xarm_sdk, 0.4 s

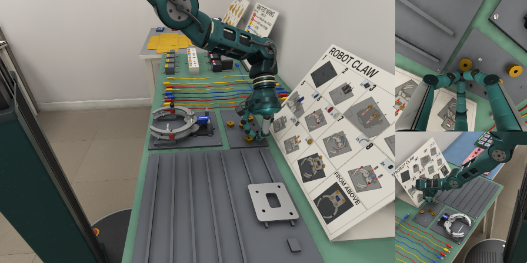R 478 -195 16, 0 0 -100, 45 89 0, 8, tips 0 -11 151, 12 7 152, -11 6 151. Base. Camera 17 -581 446, 43 69 -58, 84 -54 -2
arm.set_servo_cartesian([477.6, -195.2, 16.0, 179.9, -0.1, 153.1])
arm.set_gripper_position(47)
arm.move_thumb(0.0, -11.0, 151.1)
arm.move_index(11.9, 6.8, 151.5)
arm.move_middle(-10.7, 6.2, 151.2)
base.move(0.0, 0.0, 0.0)

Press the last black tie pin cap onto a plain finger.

arm.set_servo_cartesian([475.4, -193.0, 39.3, 179.9, -0.1, 153.1])
arm.set_gripper_position(110)
arm.move_thumb(0.0, 11.9, 135.7)
arm.move_index(-18.0, -10.1, 127.9)
arm.move_middle(18.6, -10.4, 127.8)
